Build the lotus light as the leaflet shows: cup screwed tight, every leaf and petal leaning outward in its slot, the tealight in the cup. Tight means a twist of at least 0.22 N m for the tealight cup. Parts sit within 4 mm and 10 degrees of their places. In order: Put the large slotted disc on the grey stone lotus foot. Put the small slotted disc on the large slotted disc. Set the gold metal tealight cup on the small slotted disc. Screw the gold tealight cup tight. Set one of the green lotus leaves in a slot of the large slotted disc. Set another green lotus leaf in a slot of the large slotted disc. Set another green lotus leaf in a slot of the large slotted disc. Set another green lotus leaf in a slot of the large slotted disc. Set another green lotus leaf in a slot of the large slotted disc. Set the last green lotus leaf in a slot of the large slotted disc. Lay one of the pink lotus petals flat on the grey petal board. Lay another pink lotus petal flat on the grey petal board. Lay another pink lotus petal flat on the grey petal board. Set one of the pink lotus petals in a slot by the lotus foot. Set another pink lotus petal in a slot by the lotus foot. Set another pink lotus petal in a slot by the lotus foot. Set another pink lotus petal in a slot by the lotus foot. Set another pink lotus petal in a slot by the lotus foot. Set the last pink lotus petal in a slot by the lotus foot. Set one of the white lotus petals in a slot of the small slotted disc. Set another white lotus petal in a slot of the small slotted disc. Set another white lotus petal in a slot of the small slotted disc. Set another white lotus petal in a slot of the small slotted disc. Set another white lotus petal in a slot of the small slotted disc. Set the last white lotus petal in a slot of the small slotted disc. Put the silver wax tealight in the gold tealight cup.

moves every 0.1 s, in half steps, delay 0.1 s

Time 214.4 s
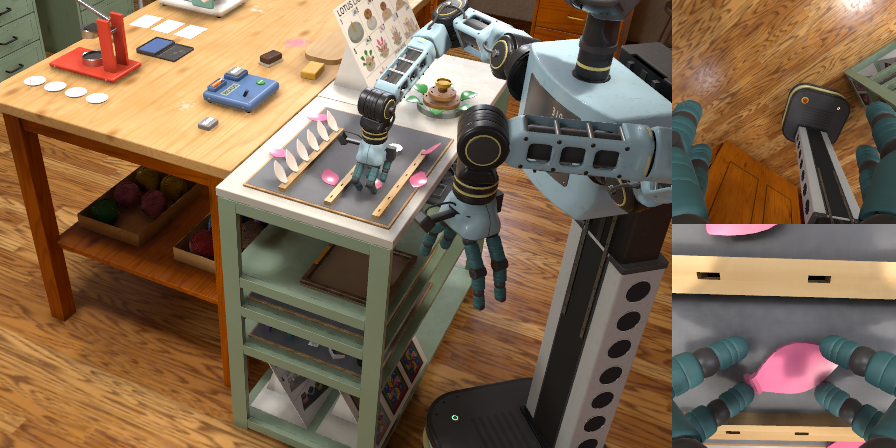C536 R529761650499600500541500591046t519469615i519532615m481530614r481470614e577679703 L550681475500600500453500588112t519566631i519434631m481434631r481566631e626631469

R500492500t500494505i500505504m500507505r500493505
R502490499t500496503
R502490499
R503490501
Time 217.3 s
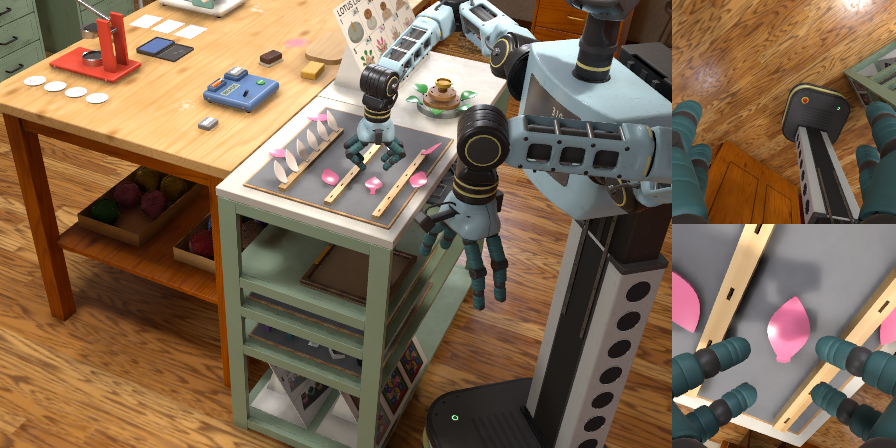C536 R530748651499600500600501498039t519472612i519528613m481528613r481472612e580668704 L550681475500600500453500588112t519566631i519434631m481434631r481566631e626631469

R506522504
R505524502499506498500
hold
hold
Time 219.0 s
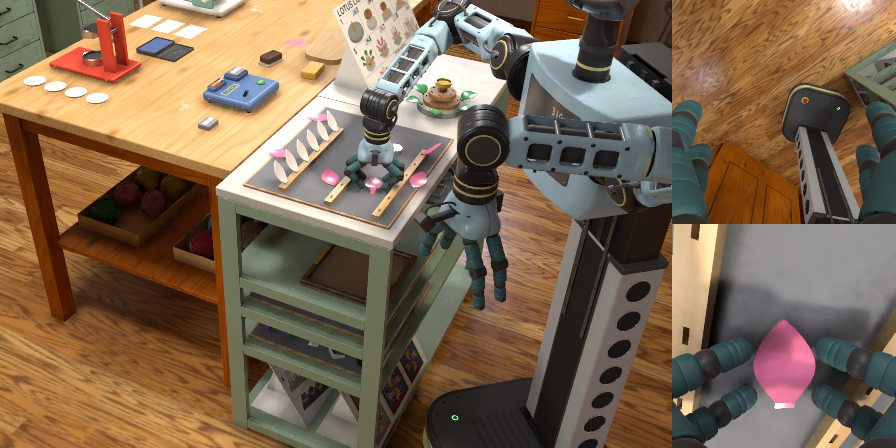C536 R530763652499600500599501487035t519474610i519526611m481525611r481475611e578677703 L550681475500600500453500588112t519566631i519434631m481434631r481566631e626631469

Rt500504498i500494497m500494497r500505497
Ri500493497m500494497r500506497
R500500500t500506497i500493496m500493496r500507496
Rt500506497i500493496m500493496r500507496
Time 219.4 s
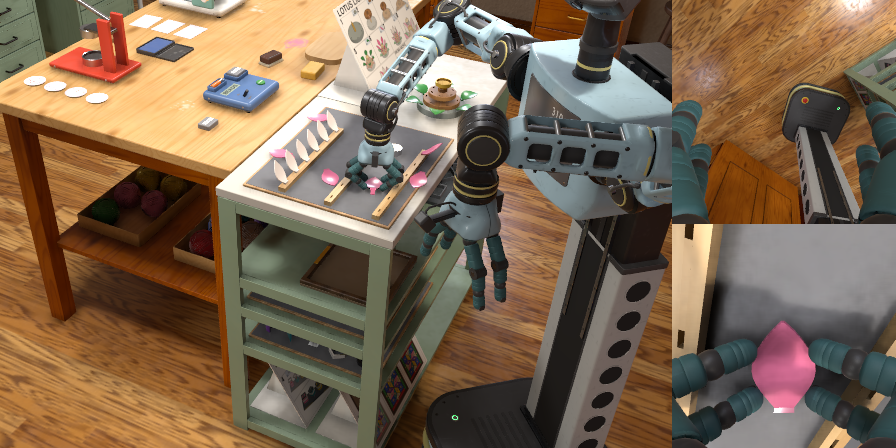C536 R531763652499600500599501487026t519478609i519520608m481520608r481479608e578677703 L550681475500600500453500588112t519566631i519434631m481434631r481566631e626631469

Ri500495498m500495498r500506498
Rt500502499i500497499m500497499r500504499
hold
Rt500501500i500497499m500499500r500502500
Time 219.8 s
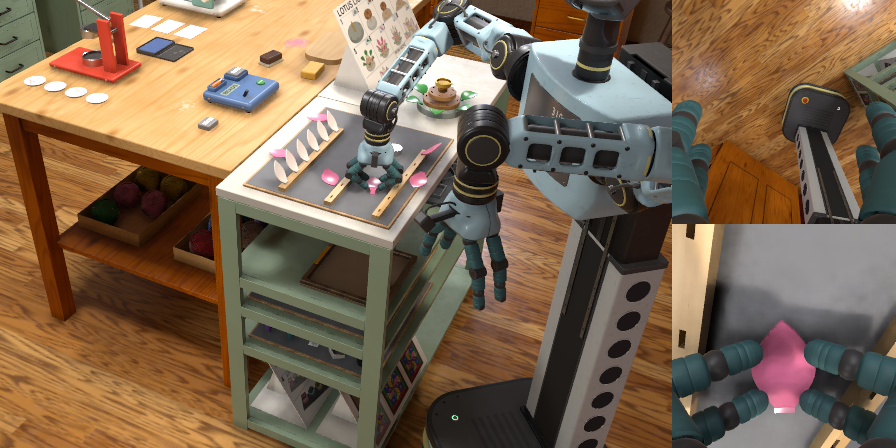C536 R530763652499600500599501487023t519480608i519520608m481518607r481482607e578677703 L550681475500600500453500588112t519566631i519434631m481434631r481566631e626631469

hold
hold
R504494500
R504488500502498499500
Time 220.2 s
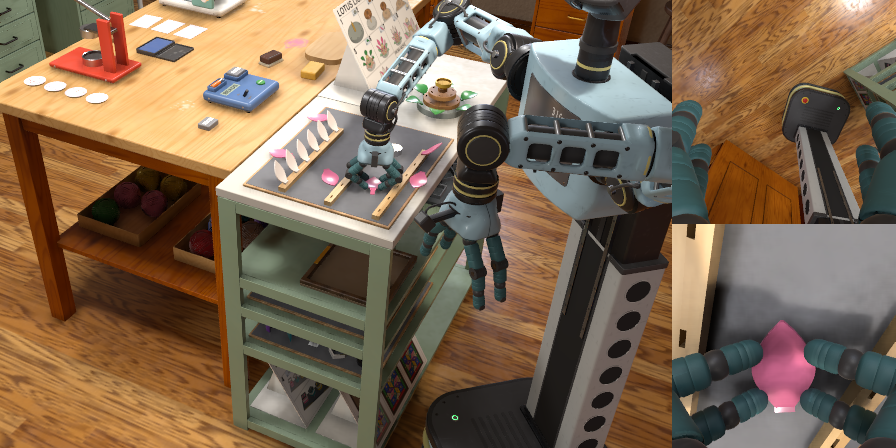C536 R530763652499600500599501487023t519480608i519519608m481518608r481481608e578677703 L550681475500600500453500588112t519566631i519434631m481434631r481566631e626631469

R504482500
R504478500
R504476500
R504472500
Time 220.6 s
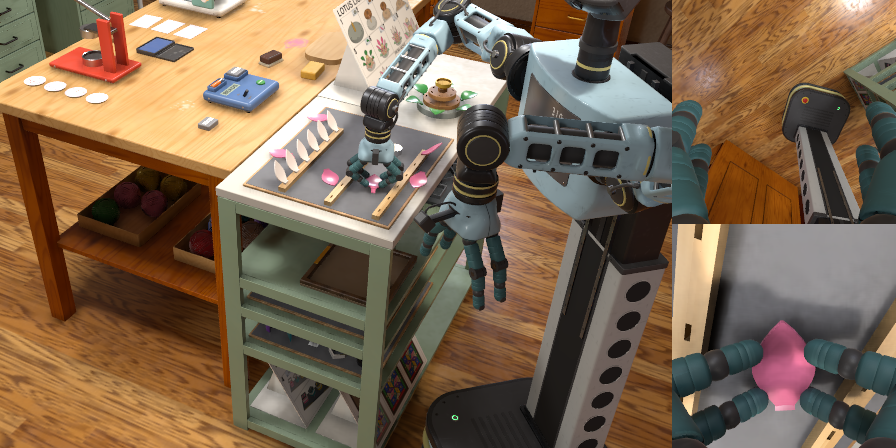C536 R531760652499600501599501488023t519480608i519520608m481518608r481482608e579675704 L550681475500600500453500588112t519566631i519434631m481434631r481566631e626631469

R502468499
R501466502
R500474500
hold
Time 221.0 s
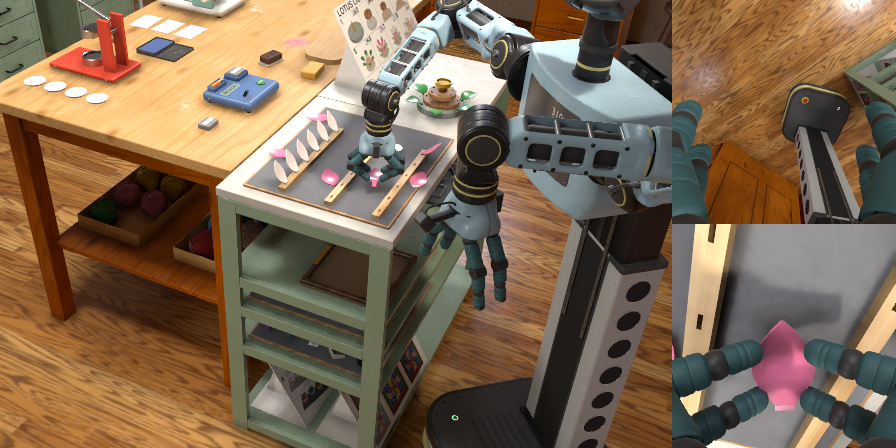C536 R531756652499600501599501488023t519480608i519520608m481518608r481482608e579672704 L550681475500600500453500588112t519566631i519434631m481434631r481566631e626631469

R503494501
hold
hold
hold
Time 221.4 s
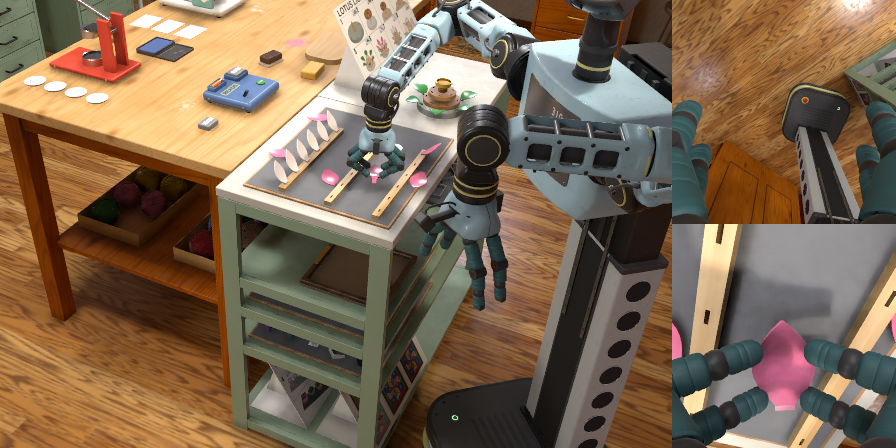C536 R531754652500600501599500488023t519480608i519520608m481518608r481482608e579672704 L550681475500600500453500588112t519566631i519434631m481434631r481566631e626631469

hold
R512486501498510496500
R521476503496524491500
R533472504493544481500
R538478506492562473500
